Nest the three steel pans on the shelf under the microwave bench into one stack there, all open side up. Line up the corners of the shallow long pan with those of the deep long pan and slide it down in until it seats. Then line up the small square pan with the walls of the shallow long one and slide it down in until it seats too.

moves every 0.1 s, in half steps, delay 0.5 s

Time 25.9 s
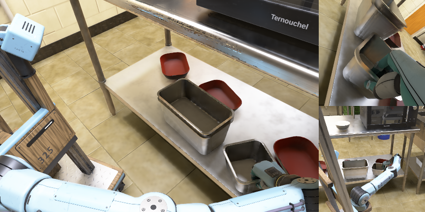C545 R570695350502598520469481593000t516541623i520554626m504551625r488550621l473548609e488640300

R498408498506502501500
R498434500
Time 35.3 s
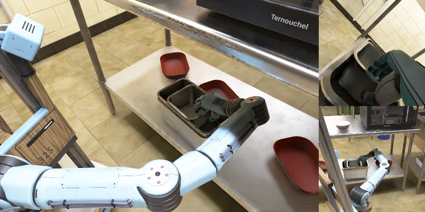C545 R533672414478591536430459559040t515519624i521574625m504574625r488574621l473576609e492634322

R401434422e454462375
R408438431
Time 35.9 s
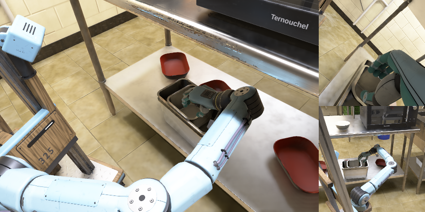C545 R517652400478591536430460559040t515519624i521574625m504574625r488574621l473576609e486622298

hold
hold
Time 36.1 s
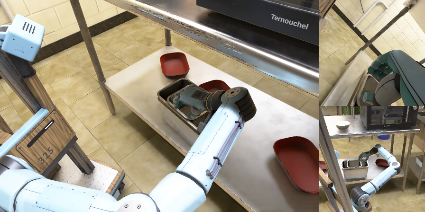C545 R510648395478591536430460559040t515519624i521574625m504574625r488574621l473576609e482619290

hold
R500498500
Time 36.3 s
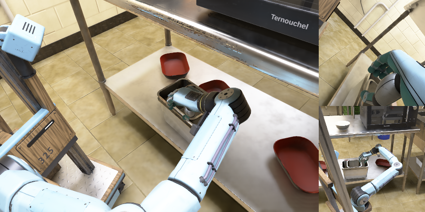C545 R506646392478591536430459559040t515519624i521574625m504574625r488574621l473576609e480617287

hold
hold
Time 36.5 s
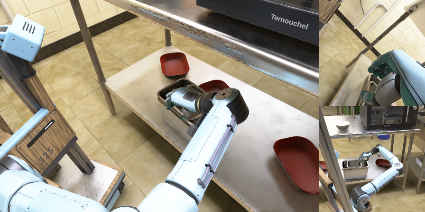C545 R506645392478591536430459559040t515519624i521574625m504574625r488574621l473576609e480617286

R500498502
hold
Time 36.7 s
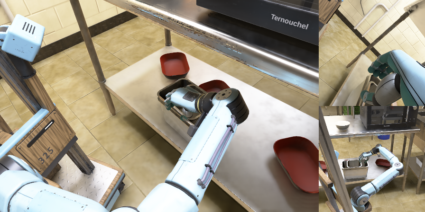C545 R506645391478590536430459559040t515519624i521574625m504574625r488574621l473576609e480617286

hold
hold
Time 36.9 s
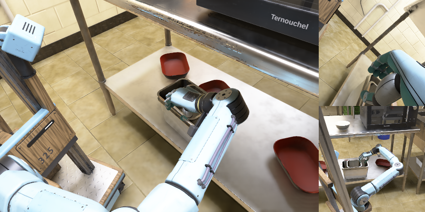C545 R506645391478590536430459559040t515519624i521574625m504574625r488574621l473576609e480617286

hold
hold
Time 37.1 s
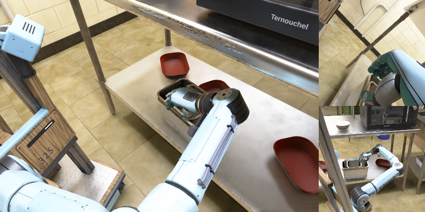C545 R506645391478590536430459559040t515519624i521574625m504574625r488574621l473576609e480617286

hold
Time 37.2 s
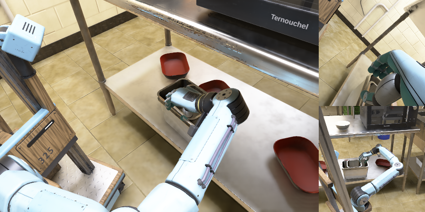C545 R506645392478590536430459559040t515519624i521574625m504574625r488574621l473576609e480617286

hold
hold
R498498502
hold
hold
hold
hold
R500498500
done
